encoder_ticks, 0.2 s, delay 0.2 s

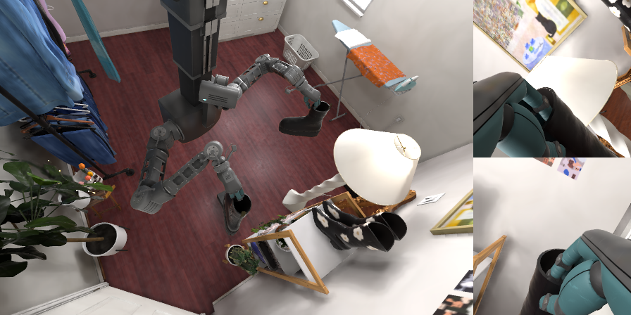R joints 96 49 -56 124 49 -105 77, 514 -194 1353, 48 4 -88, 83 -33 44, 2, tips 16 39 123, 22 57 125, 7 56 124, -10 43 56. L joints 69 101 -29 124 71 -76 34, 440 482 1352, 39 28 -88, -89 -15 -44, 5, tips 14 -33 124, 23 -56 125, 6 -50 126, -11 -43 56. Torso joints 378. Base. Camera 559 -451 2167, -19 41 -89, 69 70 17
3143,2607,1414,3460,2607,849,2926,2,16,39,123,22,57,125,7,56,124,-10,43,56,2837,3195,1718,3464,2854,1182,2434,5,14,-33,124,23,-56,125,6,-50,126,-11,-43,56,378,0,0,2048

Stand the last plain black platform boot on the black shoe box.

3144,2609,1414,3461,2606,851,2927,0,18,67,109,22,48,121,5,42,117,-10,42,56,2826,3198,1726,3465,2853,1187,2436,0,14,-67,109,23,-53,124,4,-31,114,-11,-43,56,338,0,0,2048
